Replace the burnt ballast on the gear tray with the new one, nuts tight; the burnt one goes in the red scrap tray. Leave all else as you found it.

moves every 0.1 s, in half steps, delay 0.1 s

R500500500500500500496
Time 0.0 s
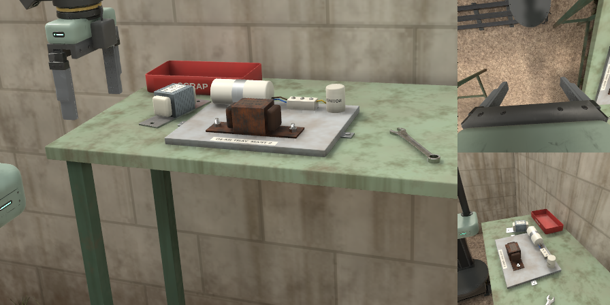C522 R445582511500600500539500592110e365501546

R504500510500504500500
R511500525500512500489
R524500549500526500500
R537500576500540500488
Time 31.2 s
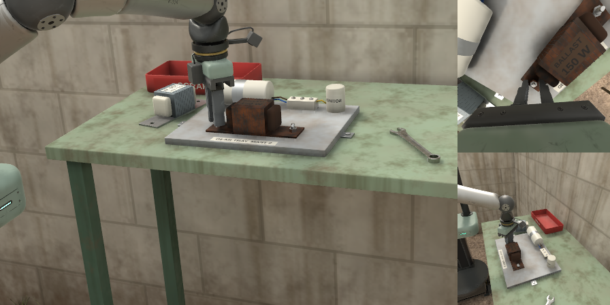C522 R485622597500600500534500406020e427544530

R500500500500508500500
R500500500500550500500
R500500500500592500500
R500500500500608500500e487474521
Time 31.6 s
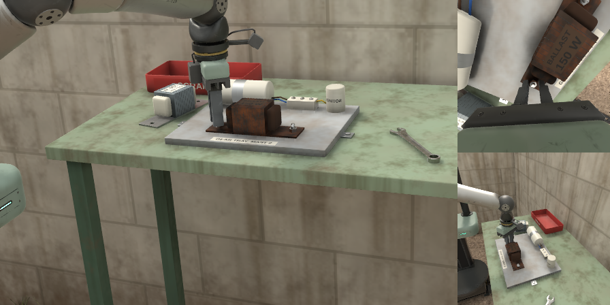C522 R485623597500600500508500400020e426543531

R500500500500612500500
R500500500500614500500
R498498502500612500500
R500500500500612500500e489478526
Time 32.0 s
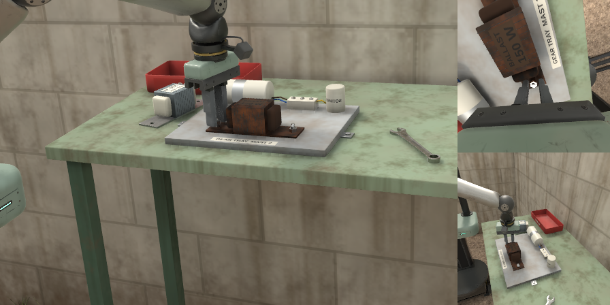C522 R485623597500600500429500429020e423537537

R500500500500614500500
R500500500500612502500
R500500500500612502500
R500500500500614500500
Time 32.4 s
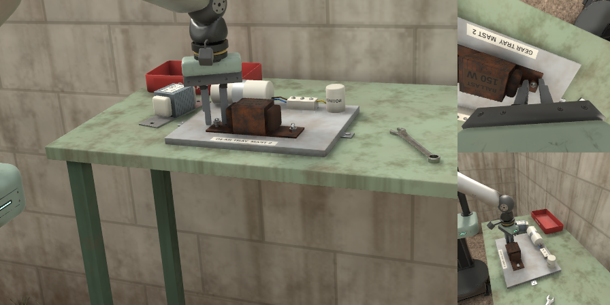C522 R485623597500600500400500508020e420532543

R500500500500612500500
R500498500500612500500e489486528
R500500500500612500500
R498500500500612500500
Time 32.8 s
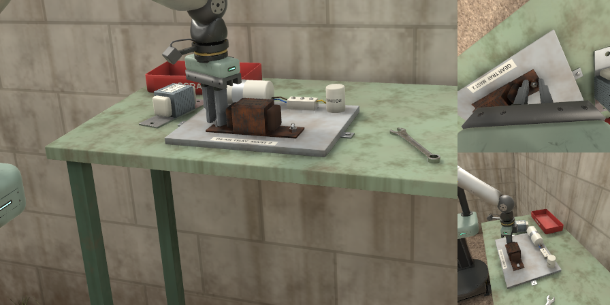C522 R485622597500600500443500582020e417527550

R500500500500612500500
R500500500500612500500
R500500500500612500500
R500500500500612500500
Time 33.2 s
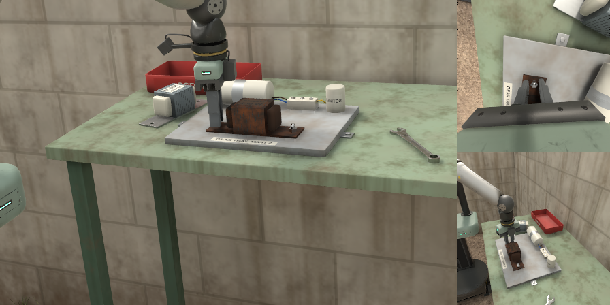C522 R485623597500600500526500597020e414525557

R500500500500614500500e493496524
R500500500500612500500
R500500500500612500500
R500500502500612500500
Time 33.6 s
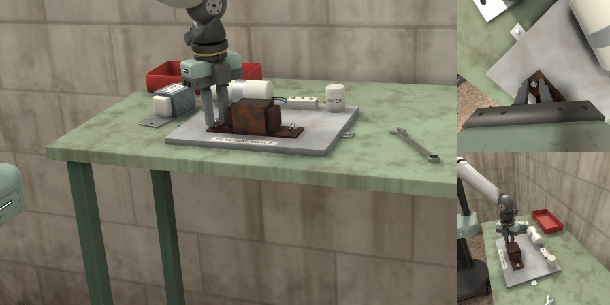C522 R485623596500600500590500543020e412523563

R500500500500604500480
R500498500500564500500
R500500500500522500500
hold
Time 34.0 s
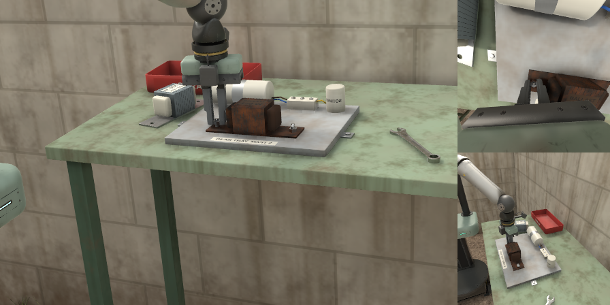C522 R485623597500600500598500483012e410523569

R500500500500492500500
R500500500500450500500
R500500500500408500500
R500500500500390500500
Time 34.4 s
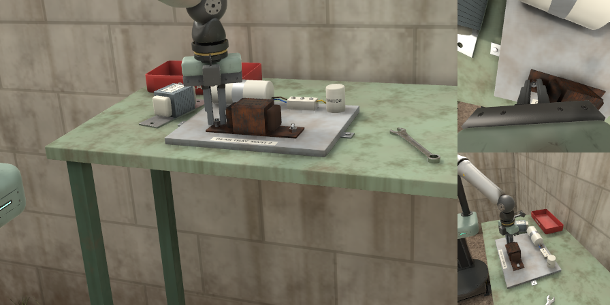C522 R485623597500600500600500509012e410523568

R500500500500388500500
R500500500500388500500
R498500500500388502500e514508463
R498500500500388502500
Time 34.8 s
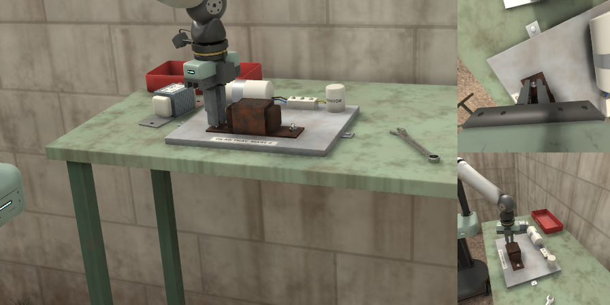C522 R485623597501600500558500581012e412524562

R498500500500386500500
R498500500500386500500
R498500500500388502500
R498500500500388502500
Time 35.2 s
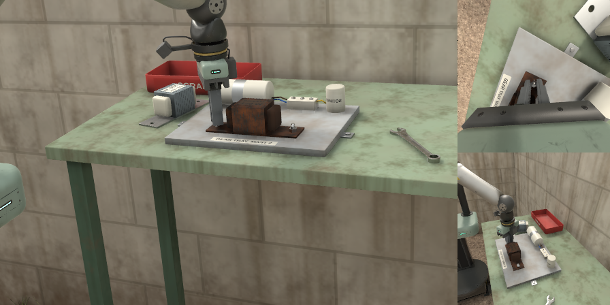C522 R485622597501600500474500597012e415526554

R498500500500388500500
R498500498500388500500
R498500498500388500500e516520465
R498500498500388500500
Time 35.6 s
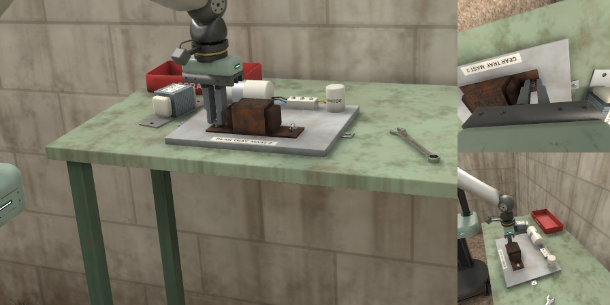C522 R485622597500600500410500543012e418528548

R500500498498388500500
R500500498498386500500
R500500498500388500500
R500500498500388500500e516526467
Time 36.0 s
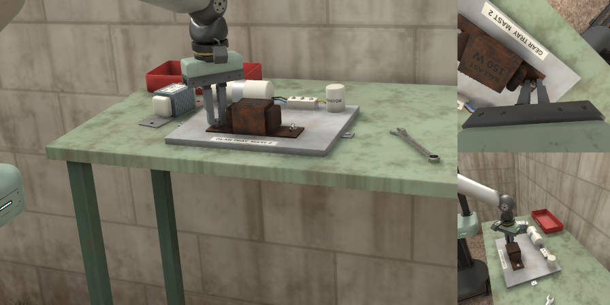C522 R485622597500600500409500458012e421533541

R500500498500388500500
R500500498500388500500
R500500498500388500500
R500500498500388500500e515532475
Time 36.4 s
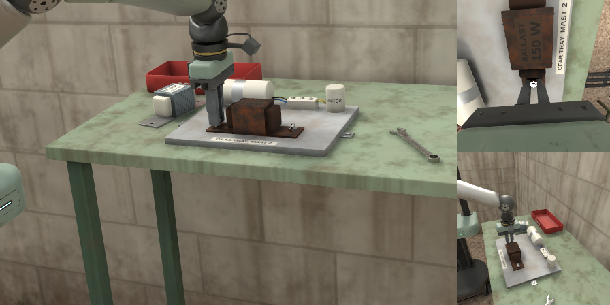C522 R485622597500600500474500404012e424539535

R500500500500396500500
R500500500500436500500
R500500500500478500500
hold
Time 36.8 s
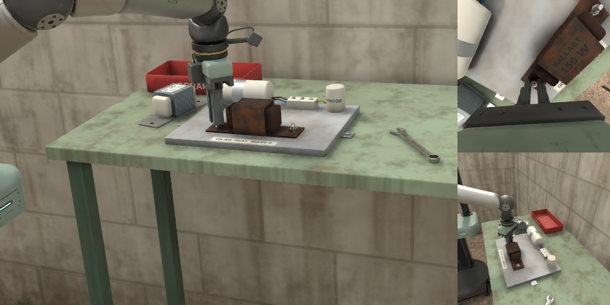C522 R485622597500600500534500406012e427544530

hold
R500500500500500500510
R500500500500500500508
hold
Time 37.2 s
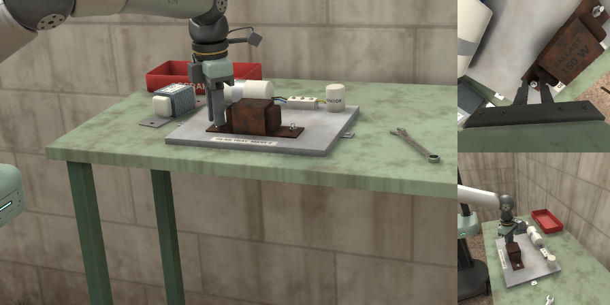C522 R485622597500600500534500406022e427544530

hold
R500500500500506500500
R500500500500538500500
R500500500500574500500
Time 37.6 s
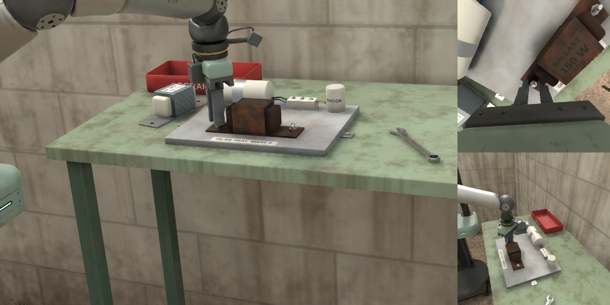C522 R485622597500600500528500404020e427544530

R498500500500588500500e491480516
R500500500500590500500
R500500500500590500500
R500498502500584500480
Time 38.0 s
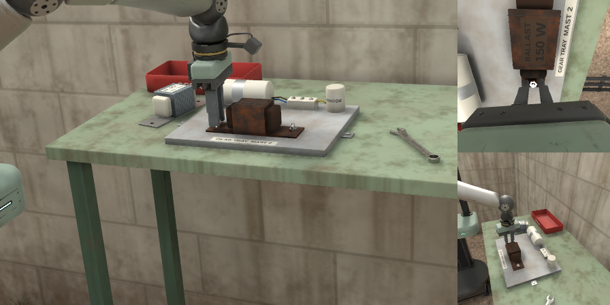C522 R485622597500600500462500407020e425540534

R500500500500550500500
R500500500500516500500
hold
R500500500
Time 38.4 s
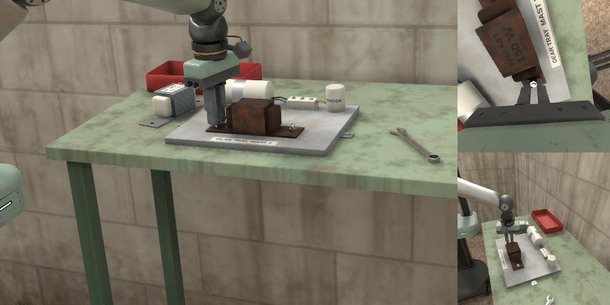C522 R485622597500600500435500424012e423536537

R500498500500490500500
R500496500500482500500
R500496498500488500500
R500500498500496500500
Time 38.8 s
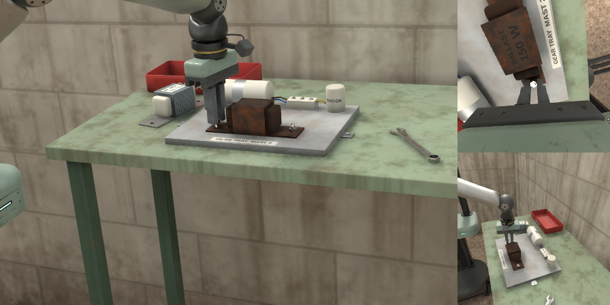C522 R485622597500600500442500419012e423537536

R500500500
hold
R500498500
R500488500500502500500
R500478502500510500500
R502474508500532500500
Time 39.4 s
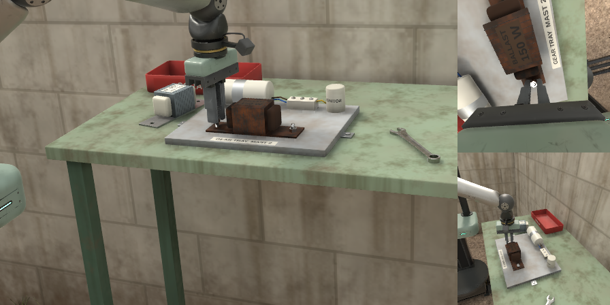C522 R485620597500600500442500419012e423536536

R505476520500556500500
R508488538500582500500e504494542
R512502551500598500500e512504553
R514524551500596500500
